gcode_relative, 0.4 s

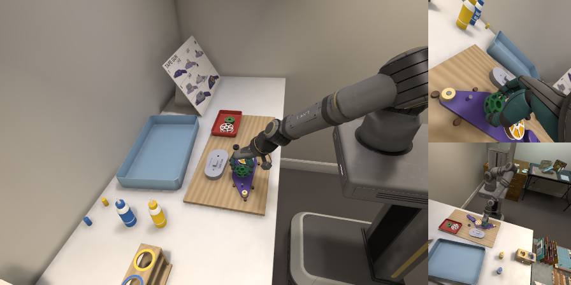R 472 106 53, 1 0 -100, 98 -20 1, 36, tips 13 14 104, 18 64 105, 3 63 105. Base. Camera 372 649 662, 25 -72 -65, -96 -25 -9

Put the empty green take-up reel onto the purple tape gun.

G91 G1 X-0.1 Y-0.1 Z-12.8 A0.0 B0.0 C0.0 S35.1
